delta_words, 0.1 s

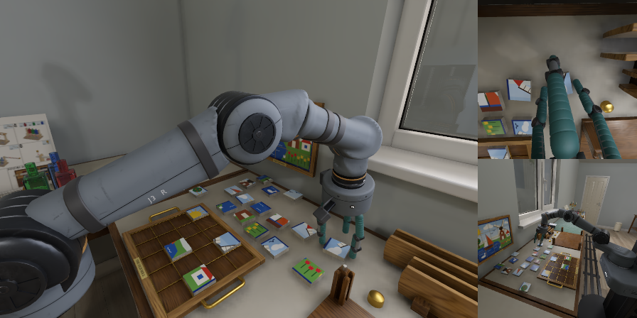R 258 408 459, 15 97 18, 98 -11 -19, 70. Base. Camera 431, 0 37 93, 100 1 0

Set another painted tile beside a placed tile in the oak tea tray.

R right 1 down 1 close 13 B500500500
